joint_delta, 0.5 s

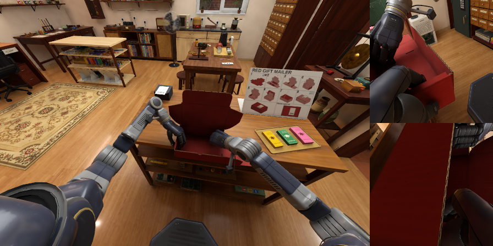R joints 54 48 -90 104 32 -50 -32, 534 -109 840, 59 -20 -78, 35 94 1, 0, tips 13 40 123, 20 52 126, 6 51 124, -13 49 121, -28 49 110. L joints 24 55 -48 56 85 -108 -64, 465 115 851, -39 -4 -92, 12 99 -9, 3, tips 17 -48 122, 21 -66 124, 4 -65 122, -12 -64 120, -28 -69 109. Torso joints 531. Base. Camera 109 13 1394, 70 10 -71, 14 -99 0

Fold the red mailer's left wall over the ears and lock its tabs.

R494500495478512505494501t508539477i498473485m499492495r501496498l500500500 L439535497366517471470497t504467478i499518494m500503500r500498501l500500500 T498 B500500500
